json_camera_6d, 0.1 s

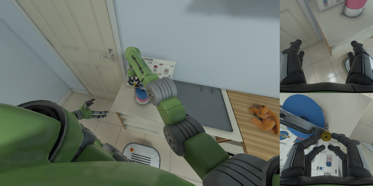R -42 -85 755, 0 57 82, -100 7 -5, 23, tips 18 -20 146, 18 20 146, -18 11 144, -18 -11 144. L -302 108 690, 39 -13 91, 77 58 -24, 126, tips 18 74 147, 18 -74 147, -18 -74 147, -18 74 147. Base. Camera 766, 0 -56 -83
{"right": {"position": [-0.042, -0.085, 0.755], "rotation": [0.085, 0.822, -0.563, -0.996, 0.068, -0.051], "gripper": 0.023, "thumb": [0.018, -0.020, 0.146], "index": [0.018, 0.020, 0.146], "middle": [-0.018, 0.011, 0.144], "ring": [-0.018, -0.011, 0.144]}, "left": {"position": [-0.302, 0.108, 0.690], "rotation": [0.501, -0.802, -0.325, 0.775, 0.583, -0.244], "gripper": 0.126, "thumb": [0.018, 0.074, 0.147], "index": [0.018, -0.074, 0.147], "middle": [-0.018, -0.074, 0.147], "ring": [-0.018, 0.074, 0.147]}, "base": [0.000, 0.000, 0.000]}

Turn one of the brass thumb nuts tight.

{"right": {"position": [-0.043, -0.085, 0.755], "rotation": [0.094, 0.826, -0.556, -0.996, 0.076, -0.054], "gripper": 0.008, "thumb": [0.018, -0.019, 0.146], "index": [0.018, 0.018, 0.146], "middle": [-0.018, 0.011, 0.144], "ring": [-0.018, -0.011, 0.144]}, "left": {"position": [-0.302, 0.109, 0.690], "rotation": [0.502, -0.801, -0.326, 0.775, 0.584, -0.243], "gripper": 0.126, "thumb": [0.018, 0.074, 0.147], "index": [0.018, -0.074, 0.147], "middle": [-0.018, -0.074, 0.147], "ring": [-0.018, 0.074, 0.147]}, "base": [0.000, 0.000, 0.000]}
